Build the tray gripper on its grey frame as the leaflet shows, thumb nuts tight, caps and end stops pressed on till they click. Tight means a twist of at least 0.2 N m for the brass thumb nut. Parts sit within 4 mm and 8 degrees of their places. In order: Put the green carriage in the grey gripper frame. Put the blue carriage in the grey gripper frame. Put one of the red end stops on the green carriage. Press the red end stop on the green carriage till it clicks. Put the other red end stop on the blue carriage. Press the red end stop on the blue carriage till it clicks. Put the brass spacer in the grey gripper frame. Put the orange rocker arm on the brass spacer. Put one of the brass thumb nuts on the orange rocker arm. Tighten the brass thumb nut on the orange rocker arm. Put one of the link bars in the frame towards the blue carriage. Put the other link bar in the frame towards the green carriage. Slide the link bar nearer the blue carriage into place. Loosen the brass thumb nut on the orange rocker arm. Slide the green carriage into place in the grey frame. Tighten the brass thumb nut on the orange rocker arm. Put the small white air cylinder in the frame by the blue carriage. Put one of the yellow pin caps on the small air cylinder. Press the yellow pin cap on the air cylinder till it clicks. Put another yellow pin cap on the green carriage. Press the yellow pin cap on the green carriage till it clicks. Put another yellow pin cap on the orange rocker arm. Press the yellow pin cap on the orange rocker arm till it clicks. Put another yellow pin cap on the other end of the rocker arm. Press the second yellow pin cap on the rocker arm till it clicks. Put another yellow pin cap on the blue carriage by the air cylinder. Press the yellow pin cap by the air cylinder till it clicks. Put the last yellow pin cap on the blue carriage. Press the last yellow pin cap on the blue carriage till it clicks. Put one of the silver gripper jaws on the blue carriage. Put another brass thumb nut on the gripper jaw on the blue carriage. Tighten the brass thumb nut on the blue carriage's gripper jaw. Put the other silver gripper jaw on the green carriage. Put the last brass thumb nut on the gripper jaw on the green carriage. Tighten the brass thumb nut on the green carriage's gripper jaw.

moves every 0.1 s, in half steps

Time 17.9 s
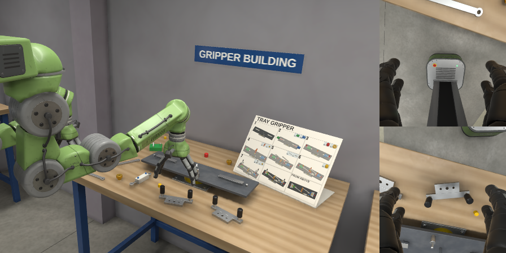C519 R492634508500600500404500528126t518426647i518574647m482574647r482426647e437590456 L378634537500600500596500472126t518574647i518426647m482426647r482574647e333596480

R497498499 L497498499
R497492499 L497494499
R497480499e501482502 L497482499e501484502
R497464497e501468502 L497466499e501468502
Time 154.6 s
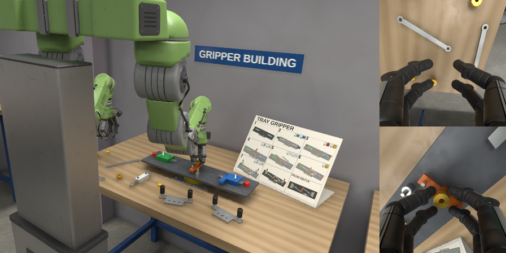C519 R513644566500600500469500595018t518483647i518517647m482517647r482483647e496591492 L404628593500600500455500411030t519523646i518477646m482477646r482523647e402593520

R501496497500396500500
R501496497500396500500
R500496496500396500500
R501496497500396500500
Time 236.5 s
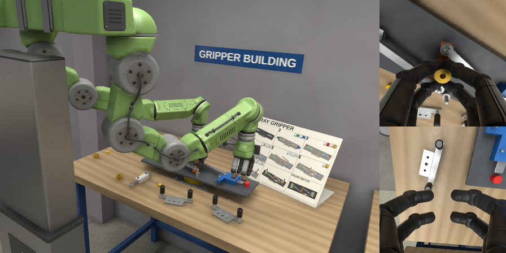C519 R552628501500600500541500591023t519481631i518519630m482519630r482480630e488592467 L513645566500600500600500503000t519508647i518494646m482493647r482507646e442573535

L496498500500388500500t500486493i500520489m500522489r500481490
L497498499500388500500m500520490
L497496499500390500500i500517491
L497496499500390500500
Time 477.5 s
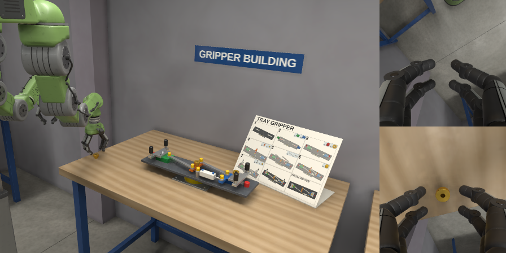C519 R383656612500600500427500432045t518470647i518531647m482531647r482469647e389587536 L314628637500600500408500460023t519519646i518481646m482481646r482518646e311593565

R501514497t500512500i500488500m500488500r500512500
R501512497t500503499i500494499m500494499r500505499
R499512498t500510497i500484496m500484496r500515496
R499512498t500502500i500498500m500498500r500503500
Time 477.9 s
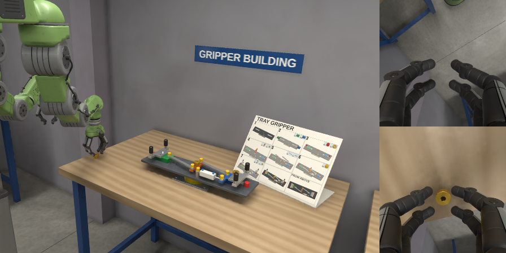C519 R383660613500600500427500432022t518480645i518518645m482518645r482481645e389587536 L314628637500600500408500460023t519519646i518481646m482481646r482518646e311593565

R500514496t500507499i500491498m500490498r500510498
R501512497t500498502i500505502m500505502r500496502
R501512497t500498501
hold
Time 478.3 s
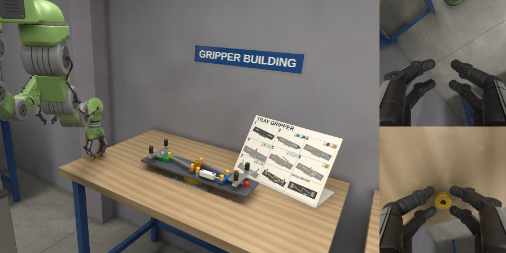C519 R383663612500600499427500432024t518480646i518520646m482520646r482480646e389587537 L314628637500600500408500460023t519519646i518481646m482481646r482518646e311593565

hold
R501498497
hold
Rt500502500i500497500m500497500r500502500
Rt500504500i500495500m500495500r500504500
Rt500504500r500505500
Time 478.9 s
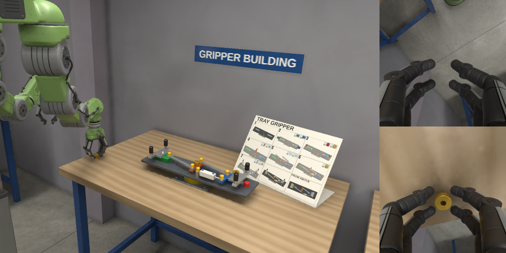C519 R383663612500600500427500432022t518481646i518519647m482519647r482481646e389587536 L314628637500600500408500460023t519519646i518481646m482481646r482518646e311593565

Rt500504500i500495500m500495500r500505500
Rt500504500i500495500m500495500r500505500
Rt500504500i500495500m500495500r500505500
Rt500504500i500495500m500495500r500505500
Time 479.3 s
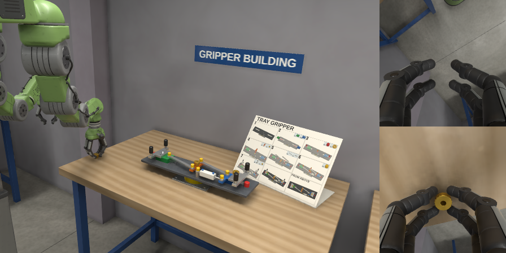C519 R383663613500600500427500432011t518486646i518513647m482513647r482486646e389587536 L314628637500600500408500460023t519519646i518481646m482481646r482518646e311593565

Rt500504500i500495500m500495500r500505500
Rt500504500i500495500m500495500r500505500
Rt500504500i500495500m500494500r500505500
Rt500504500i500495500m500494500r500505500
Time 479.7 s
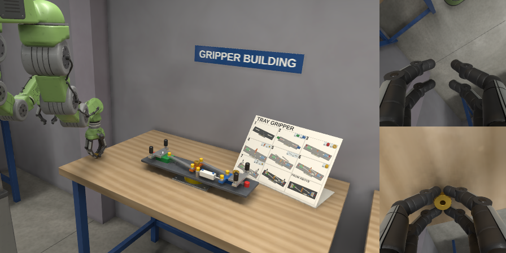C519 R383663613500600500427500432002t518491646i518509647m482509647r482491647e389587536 L314628637500600500408500460023t519519646i518481646m482481646r482518646e311593565

Rt500505500
Rt500502499i500495498m500495498r500505498
Rt500506497i500489495m500489495r500511495
Rt500509495i500484492m500484492r500516492
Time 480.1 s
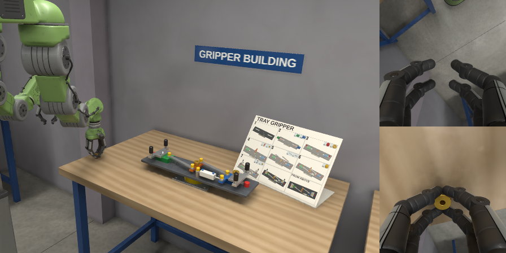C519 R383663612500600500427500432000t519493646i518507647m482506647r482493647e389587536 L314628637500600500408500460023t519519646i518481646m482481646r482518646e311593565

Rt500510496i500484493r500516493
R501496497m500485493
R501484497
R501468497
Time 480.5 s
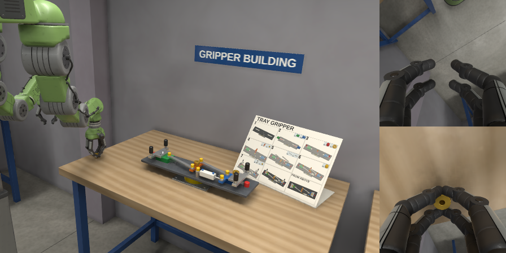C519 R383661613500600500427500432000t519494646i518505647m482503646r482496646e389587536 L314628637500600500408500460023t519519646i518481646m482481646r482518646e311593565

R500444496500494500500
R503422497500484500500
R513408495500466500500
R528404490500450500500
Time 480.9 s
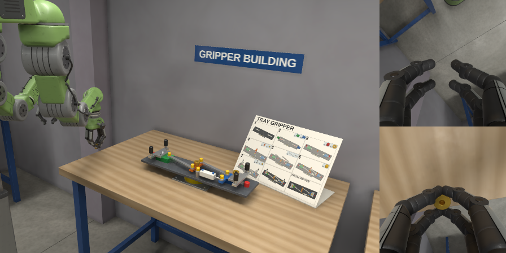C519 R384646612500600501436501423000t519494646i518505647m482502646r482496646e390585535 L314628637500600500408500460023t519519646i518481646m482481646r482518646e311593565

R550414485498442501500
R571426483498440501500
R588448478497440499500
R598468476499438498500
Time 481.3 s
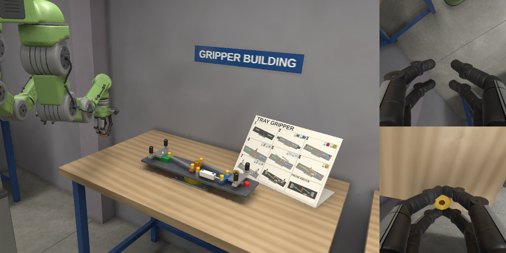C519 R398631609500600500474500403000t519494646i518505647m482502646r482496646e395580532 L314628637500600500408500460023t519519646i518481646m482481646r482518646e311593565

R604482474499438498500
R604490474500440500500
R601496472500440500500
R603500472499440498500
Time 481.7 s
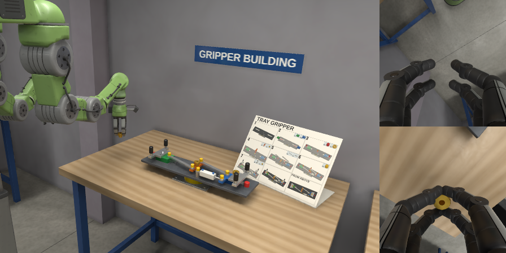C519 R420629604499600500520501402000t519494646i518505647m482502646r482496646e404578529 L314628637500600500408500460023t519519646i518481646m482481646r482518646e311593565

R604500474499440498500
R602498474499440498500
R602498474500440500500
R602500474500440500500
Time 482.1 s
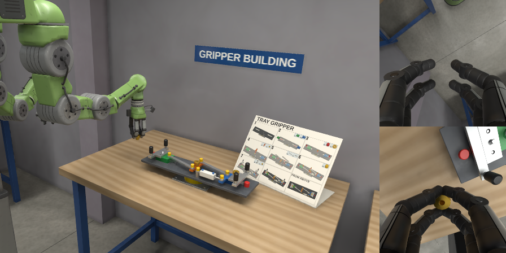C519 R442629599499600500560500420000t519494646i518505647m482502646r482496646e412575528 L314628637500600500408500460023t519519646i518481646m482481646r482518646e311593565

R602500474502440499500
R599502473501440497500
R593508474501444497500
R582514478502450499500
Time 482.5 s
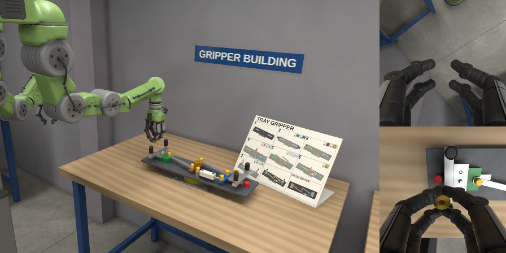C519 R464630594500600500588500453000t519494646i518505647m482502646r482496646e422571528 L314628637500600500408500460023t519519646i518481646m482481646r482518646e311593565

R555520486500462500500
R527524491499476498500
R508516494501490497500
hold
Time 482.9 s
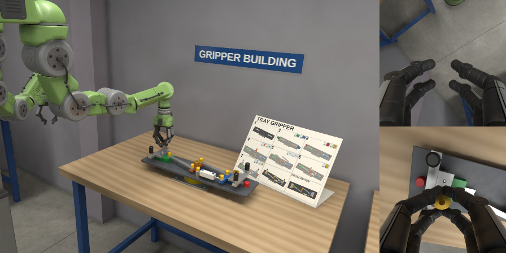C519 R472635592500600499596500472000t519494646i518505647m482502646r482496647e427570529 L314628637500600500408500460023t519519646i518481646m482481646r482518646e311593565

hold
Re504482505
R499498498
hold
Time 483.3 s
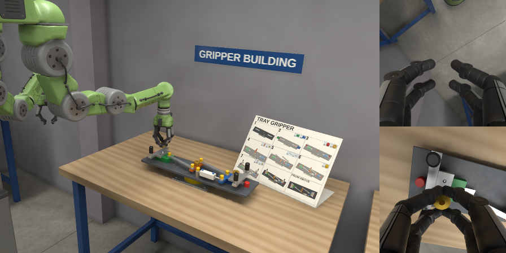C519 R472635592500600500596500472000t519494646i518505647m482502646r482496647e426569529 L314628637500600500408500460023t519519646i518481646m482481646r482518646e311593565

R499500498
R501512497
R501522497
R501522497
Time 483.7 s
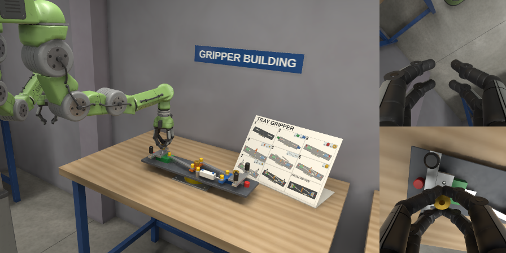C519 R472638592500600500596500471000t519494646i518505647m482502646r482496647e427570529 L314628637500600500408500460023t519519646i518481646m482481646r482518646e311593565

R499516498
R499514498
R499510498
R501504497
